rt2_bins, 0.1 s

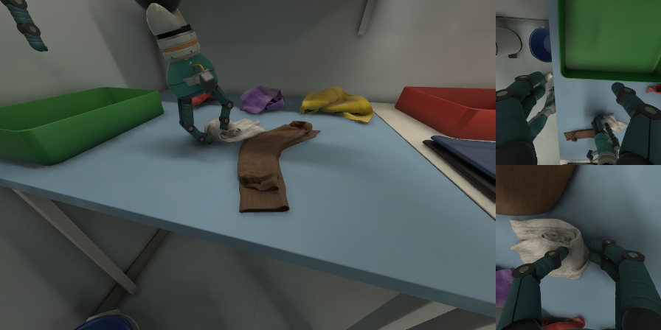R 535 -78 22, 7 -24 -97, -27 93 -25, 28, tips 0 -23 146, 12 22 147, -12 22 146. L 583 221 186, 1 0 -100, 82 -57 1, 100, tips 0 59 146, 12 -58 147, -12 -58 147. Base. Head -20 35. Camera 182 -30 176, 77 -28 -58, -34 -94 0

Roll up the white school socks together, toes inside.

0 128 127 128 127 128 128 214 128 130 128 128 126 128 128 126 128 128 128 128 128 128 128 53 128 128 128 128 128 128 128 128 128 128 128 128 128 128
